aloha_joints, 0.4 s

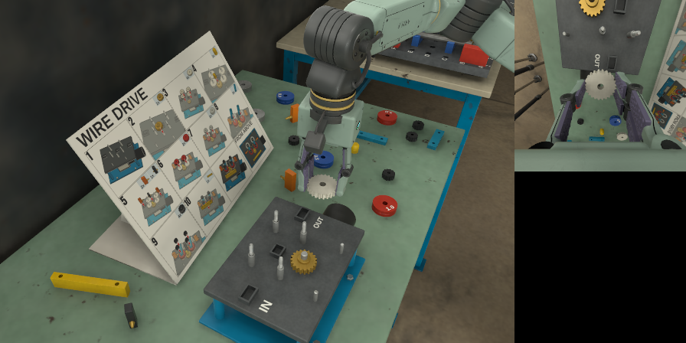R joints 9 112 -85 85 -68 97 -17, 665 319 977, -1 -1 -100, 100 9 -1, 47. Torso joints 613. Base. Camera 484 856 1467, 38 -66 -65, -87 -49 0
[0.165, 1.962, -1.491, 1.486, -1.180, 1.687, -0.302, 0.39, 0.613, 0.000, 0.000, 0.000]

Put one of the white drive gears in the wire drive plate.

[-0.052, 1.965, -1.541, 1.283, -1.200, 1.704, -0.276, 0.31, 0.613, 0.000, 0.000, 0.000]
